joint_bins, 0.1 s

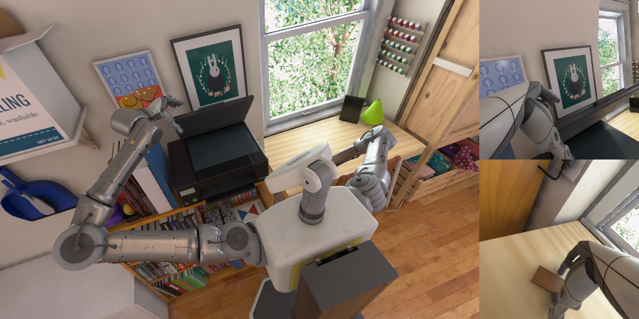R joints 61 65 -108 93 9 -17 91, 640 -325 746, 0 0 -100, 94 35 0, 24, tips 14 18 122, 18 68 123, 7 48 70, -11 45 62. L joints 114 102 -76 121 110 -43 46, 561 271 1422, 26 -55 -80, -89 18 -42, 104, tips 9 10 133, 25 -110 135, 7 -112 135, -11 -112 131. Torso joints 730. Camera -232 241 1895, 70 -15 -70, -32 -94 -11

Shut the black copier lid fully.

132 130 125 131 129 128 129 95 126 123 132 127 134 130 128 128 130 128 128 130 128 132 129 131 140 124 116 254 128 128 128 128 127 127 128 128 128 128 128 128 128
